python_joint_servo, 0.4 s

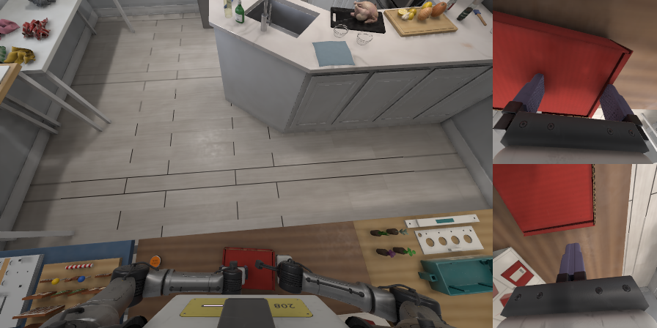R joints -9 41 -74 125 1 -83 -11, 69 -145 149, 0 1 -100, 100 -2 0, 0. L joints 2 26 -93 108 1 -84 -89, 37 56 90, 0 3 -100, 2 100 3, 94. Torso joints 632. Base. Head 0 69. Camera 216 0 955, 36 0 -93, 0 -100 0
right.servo_j([-0.161, 0.718, -1.291, 2.189, 0.022, -1.450, -0.193])
right.gripper.move(0.000)
left.servo_j([0.033, 0.449, -1.618, 1.882, 0.018, -1.462, -1.551])
left.gripper.move(0.094)
torso.move(0.632)
base.move(0.000, 0.000, 0.000)
head.move(0.002, 1.199)

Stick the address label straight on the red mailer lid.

right.servo_j([-0.161, 0.718, -1.291, 2.189, 0.023, -1.450, -0.193])
left.servo_j([-0.053, 0.572, -1.533, 2.036, 0.091, -1.584, -1.395])
left.gripper.move(0.046)
